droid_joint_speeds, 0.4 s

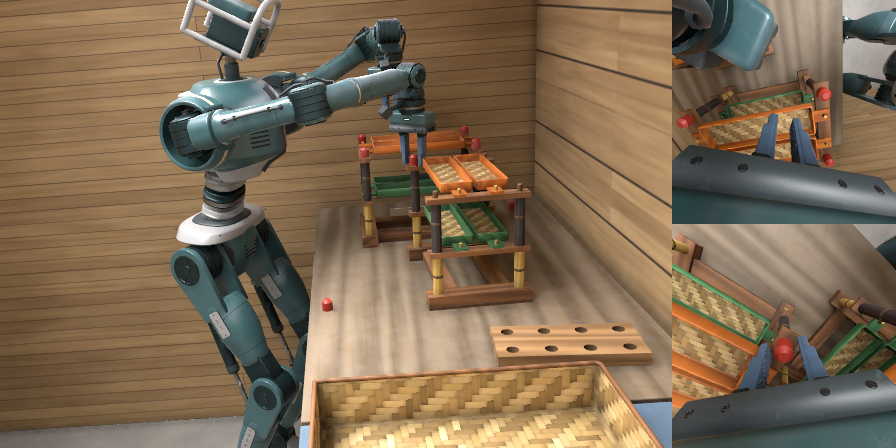R joints 102 -4 -92 63 -78 94 -6, 490 75 1065, 0 -1 -100, -95 30 0, 37. L joints 126 43 -100 105 119 -98 -28, 401 170 1165, 0 0 -100, -100 0 0, 18. Torso joints 411. Base. Camera 1066 -1546 1478, -42 85 -31, 90 42 -8

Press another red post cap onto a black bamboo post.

[0.05, -0.01, 0.03, -0.04, 0.03, 0.06, -0.02, 0.66, 0.00, 0.00, 0.00, 0.00, 0.00, 0.00, 0.00, 0.84, 0.000, 0.000, 0.000, 0.000]
